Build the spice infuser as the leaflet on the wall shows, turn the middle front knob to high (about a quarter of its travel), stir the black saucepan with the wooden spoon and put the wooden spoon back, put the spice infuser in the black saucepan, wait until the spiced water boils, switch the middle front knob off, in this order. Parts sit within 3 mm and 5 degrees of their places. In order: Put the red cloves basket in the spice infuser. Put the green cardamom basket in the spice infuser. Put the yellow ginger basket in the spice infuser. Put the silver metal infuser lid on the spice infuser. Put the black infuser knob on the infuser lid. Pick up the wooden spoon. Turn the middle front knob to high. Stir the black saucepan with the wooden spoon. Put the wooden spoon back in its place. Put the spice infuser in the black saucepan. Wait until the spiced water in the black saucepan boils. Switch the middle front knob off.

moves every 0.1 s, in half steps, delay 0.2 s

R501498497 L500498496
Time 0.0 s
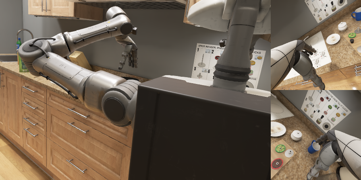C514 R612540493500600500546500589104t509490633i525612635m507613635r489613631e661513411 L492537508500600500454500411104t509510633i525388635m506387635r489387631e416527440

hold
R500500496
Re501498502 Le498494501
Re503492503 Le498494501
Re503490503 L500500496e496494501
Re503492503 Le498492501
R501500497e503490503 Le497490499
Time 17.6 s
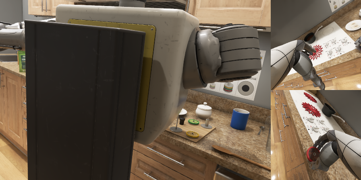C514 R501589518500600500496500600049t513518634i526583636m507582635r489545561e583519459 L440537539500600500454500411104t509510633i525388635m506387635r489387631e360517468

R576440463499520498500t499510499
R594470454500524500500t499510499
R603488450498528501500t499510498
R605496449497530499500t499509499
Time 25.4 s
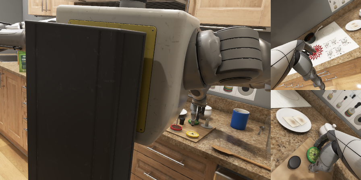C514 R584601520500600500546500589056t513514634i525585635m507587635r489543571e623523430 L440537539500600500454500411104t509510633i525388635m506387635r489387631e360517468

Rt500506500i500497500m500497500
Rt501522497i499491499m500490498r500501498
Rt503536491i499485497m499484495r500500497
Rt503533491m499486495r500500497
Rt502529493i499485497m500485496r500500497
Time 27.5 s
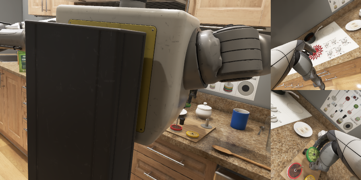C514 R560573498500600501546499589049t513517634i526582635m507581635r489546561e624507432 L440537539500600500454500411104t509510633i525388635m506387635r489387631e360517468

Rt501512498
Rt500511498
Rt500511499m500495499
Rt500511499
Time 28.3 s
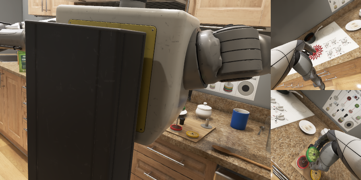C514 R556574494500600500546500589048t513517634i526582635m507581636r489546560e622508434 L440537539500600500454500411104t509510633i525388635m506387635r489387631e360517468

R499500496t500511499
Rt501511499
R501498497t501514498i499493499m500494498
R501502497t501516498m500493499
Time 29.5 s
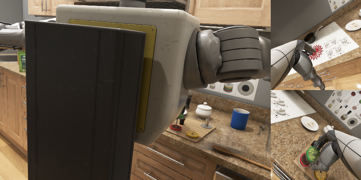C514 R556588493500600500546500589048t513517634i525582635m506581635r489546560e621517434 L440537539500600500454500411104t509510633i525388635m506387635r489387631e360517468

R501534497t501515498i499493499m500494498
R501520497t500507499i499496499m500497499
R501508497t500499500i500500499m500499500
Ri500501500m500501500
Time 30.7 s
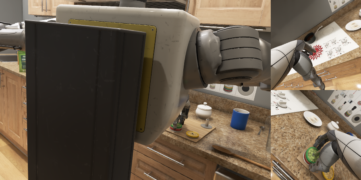C514 R556596493500600500546500589062t512511634i526589635m506589635r489545564e620522433 L440537539500600500454500411104t509510633i525388635m506387635r489387631e360517468

hold
Rr500499503
hold
hold
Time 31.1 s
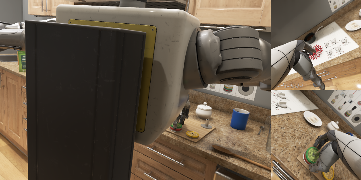C514 R556596493500600500546500589062t512512634i526590635m506590635r489543571e620522433 L440537539500600500454500411104t509510633i525388635m506387635r489387631e360517468

R501470497t500498500i500503500m500503500
R501438497
R500412496t500498500
R503402492
R525418476
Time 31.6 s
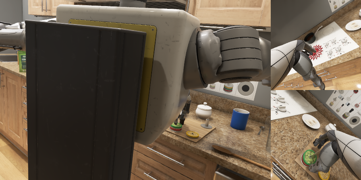C514 R556585493500600501546499589066t512510634i526592635m507593635r489543571e622515434 L441537539500600500454500411104t509510633i525388635m506387635r489387631e360517468

R552446457497502499500
R573476440
R578502436
R555544453
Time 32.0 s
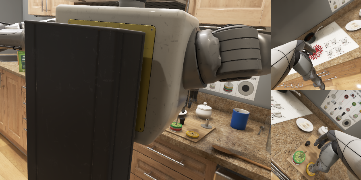C514 R565573485500600500547500588067t512510634i526592635m507593635r489543571e630505424 L440537539500600500454500411104t509510633i525388635m506387635r489387631e360517468

R524578480e514554475
R504578494
R499558498
R499528498
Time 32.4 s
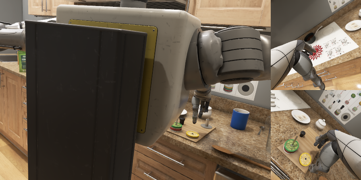C514 R572586479500600499547501588067t512510634i526592635m507593635r489543571e635513416 L441537539500600500454500411104t509510633i525388635m506387635r489387631e360517468

hold
hold
hold
R501500497
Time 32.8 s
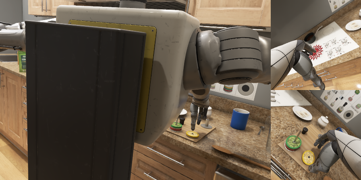C514 R572590479500600500547500588067t512510634i526592635m507593635r489543571e634515416 L440537539500600500454500411104t509510633i525388635m506387635r489387631e360517468

hold
R501500497
R502500499
hold
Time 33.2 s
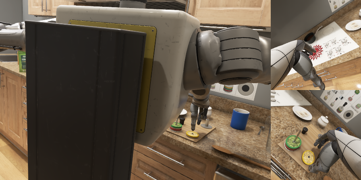C514 R572590479500600500547500588067t512510634i526592635m507593635r489543571e634515416 L440537539500600500454500411104t509510633i525388635m506387635r489387631e360517468

hold
hold
R501518497
R500538500502498499500
R501540502
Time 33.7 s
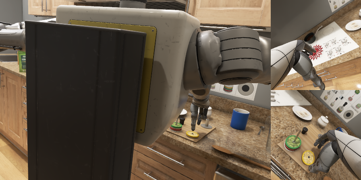C514 R572590480500600500547500588067t512510634i526593635m507593635r489543571e634516416 L440537539500600500454500411104t509510633i525388635m506387635r489387631e360517468

R502534499
R501528497
R500524496
R501514497
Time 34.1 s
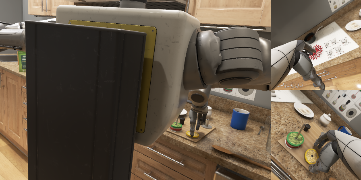C514 R573599480501600500546500589067t512510634i526592635m507593635r489543571e633522416 L441537539500600500454500411104t509510633i525388635m506387635r489387631e360517468

R501504497
hold
Rt500502500i500498500m500499500
Rt501505500i500494500m500495500
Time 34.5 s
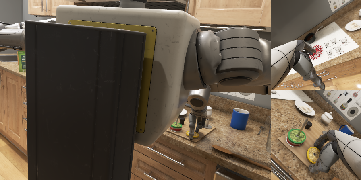C514 R573601480501600500546499589067t512510634i526592635m506592635r489543571e633523416 L440537539500600500454500411104t509510633i525388635m506387635r489387631e360517468

Rt501509500i500491500m500492500
Rt501505500i500495500m500490500
Ri500495500m500496500
Rt501504500i500496500m500497500
hold
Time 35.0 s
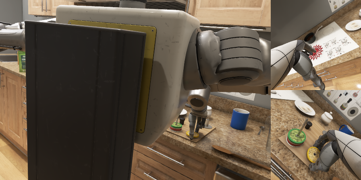C514 R572601480501600500546500589054t513514634i526585635m506583635r489543571e633523416 L440537539500600500454500411104t509510633i525388635m506387635r489387631e360517468

Rt501505500
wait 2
Rt500508500i499497500m500497500
Rt502522497i499490499m500491498r500501498
Rt503534492i498484497m500485496r500500497
Rt502530493m500487496r500500497
Rt502526495i498486498m500487497r500500497
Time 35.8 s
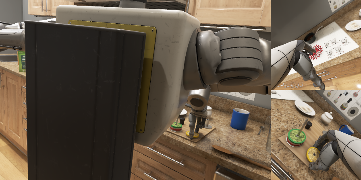C514 R572601480500600500546500589048t513518634i526582635m506581635r489544569e633523416 L440537539500600500454500411104t509510633i525388635m506387635r489387631e360517468

Rt501520496i499489498m500490497r500500497
Rt501516497i499491498m500492498r500500497
R501496497t500510499i499494499m500495499r500500497
R501474497t500508499i499495499m500496499r500501497
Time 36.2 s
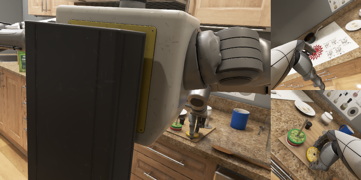C514 R573601480500600500546500589048t513517634i526581635m506580635r489544565e633523416 L440537539500600500454500411104t509510633i525388635m506387635r489387631e360517468

R501444497t500509499
R499418498t500511499i499494500m500495499r500501498
R496402500t500513499r500501498
R483402511t500513498i499493499m500494499
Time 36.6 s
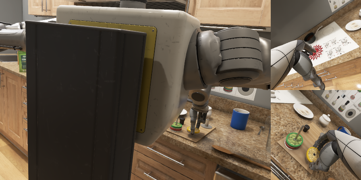C514 R573591480500600501546499589049t513516634i526581635m506580635r489545562e634516416 L441537539500600500454500411104t509510633i525388635m506387635r489387631e360517468

R465414526t500512499r499501499
R444444543499500503500t500511499i499494499m500495499
R434476551t500510499
R442498544t500510499i500495499m500496499
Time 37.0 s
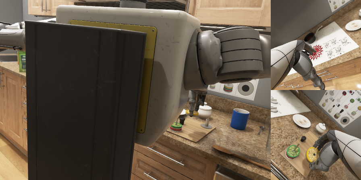C514 R565574486500600500546500589049t513516634i526581635m506580635r489546560e630507424 L440537539500600500454500411104t509510633i525388635m506387635r489387631e360517468

R459506528t500510499
R481506512t500510499
Rt500510499
Rt500510499
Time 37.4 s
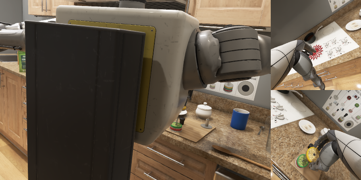C514 R556574493500600500547500589049t513516634i526581635m506580635r488546560e622508433 L440537539500600500454500411104t509510633i525388635m506387635r489387631e360517468

Rt500510499
Rt500511499
R499506498t500511499
R499514496t500511499
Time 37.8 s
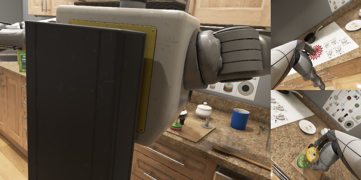C514 R556574493499600500546500589049t513516634i526581635m506580635r488546560e622509433 L441537539500600500454500411104t509510633i525388635m506387635r489387631e360517468

R499520496t500510499
R500526496t500510499
R501540497t500510499
R501552497t500510499
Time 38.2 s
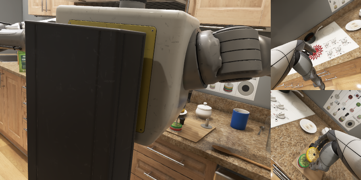C514 R556579493500600500546500589049t513516634i526581635m506580635r488546560e622511434 L440537539500600500454500411104t509510633i525388635m506387635r489387631e360517468

R501552497t500511499
R501544497t500511499
R500534496t500511499
R500526496t500508499i499496500m500497499
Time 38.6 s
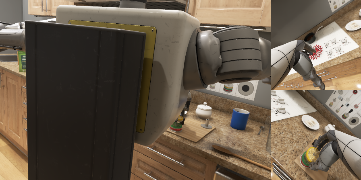C514 R556590493500600500546500589049t513516634i526581635m506580635r488546560e621518434 L440537539500600500454500411104t509510633i525388635m506387635r489387631e360517468

R501512497t500503500i500499500m500499500
Rt500499500i500500499m500501500
Ri500501500
Rt500499500i500501500m500501500
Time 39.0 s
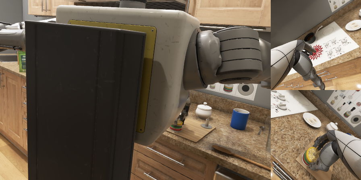C514 R556593493500600500546500589051t513515634i527582635m506581636r488546560e621520434 L440537539500600500454500411104t509510633i525388635m506387635r489387631e360517468

Rt500499500i500501500m500501500
Rt500497500i500503500m500503500
Rt499495500i500507500m500508500r500499503
Rt500497500r501498506
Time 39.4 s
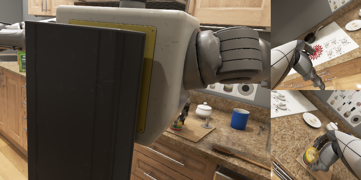C514 R556593493499600500546500589054t512513634i527584635m506583636r488546560e621520434 L440537539500600500454500411104t509510633i525388635m506387635r489387631e360517468

Ri499504500r501497507
Rt500501500r500499506
Rr500500505
hold
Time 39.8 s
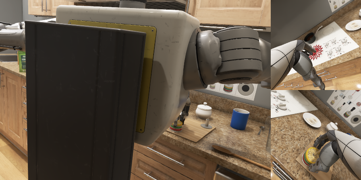C514 R556593493499600500546500589063t512511634i526590635m507590635r489543568e621520434 L440537539500600500454500411104t509510633i525388635m506387635r489387631e360517468

hold
hold
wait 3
R500468496t500502500i500496500m500496500
R501436497t501506500i500493500m500493500
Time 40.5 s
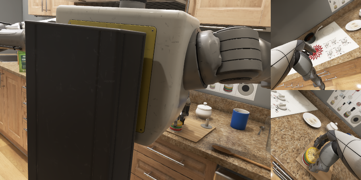C514 R556593493499600500546500589063t512511634i526590635m507590635r489544571e621520434 L440537539500600500454500411104t509510633i525388635m506387635r489387631e360517468

R506410500t501509500i500490500m500490500
R517404504t502510500i500490500m500490500
R550430519t502510500i500495500m500495500
R582468535t501504500i500495500m500495500
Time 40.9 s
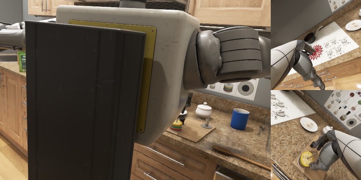C514 R557577494500600501546500589044t513520634i526580635m506579636r489544571e623509433 L440537539500600500454500411104t509510633i525388635m506387635r489387631e360517468

R602490542t501504500
R606496543500500500500t500506499i500496500m500496499
R604498542t500501500i500499500m500499500
R600504543t500499500
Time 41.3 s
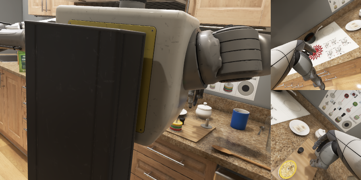C514 R577573503500600499546501589031t515527634i526574635m506574635r489544571e630505423 L441537539500600500454500411104t509510633i525388635m506387635r489387631e360517468

R592524538502500499500t500498500
R578544530
R550554517
R522550507
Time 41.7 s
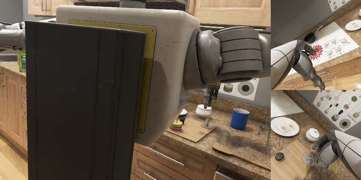C514 R596577511500600499546501589032t515526634i526574635m506574636r489544571e633507418 L440537539500600500454500411104t509510633i525388635m506387635r489387631e360517468

R504530499
R500510496
hold
hold
